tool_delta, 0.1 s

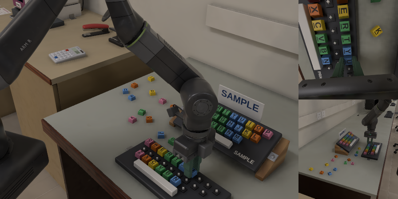R 115 616 633, 0 100 1, 74 0 67, 20. Base. Camera 654, 0 53 85, 100 0 0

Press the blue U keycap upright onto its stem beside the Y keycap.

R500500500500500500515 B500500500
